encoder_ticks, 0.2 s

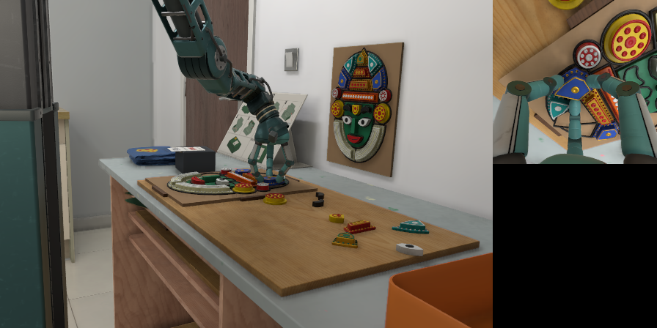R joints -50 35 48 -39 -88 -81, 433 318 51, -1 0 -100, -69 72 1, 39, tips 0 -28 152, 24 14 152, -24 14 152. Torso joints 777. Base. Camera 67 -801 302, 25 95 -18, 97 -25 3
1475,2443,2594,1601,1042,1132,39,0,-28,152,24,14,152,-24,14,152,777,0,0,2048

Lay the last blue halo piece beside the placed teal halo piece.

1476,2450,2565,1603,1059,1146,24,0,-23,150,18,10,150,-18,11,150,777,0,0,2048
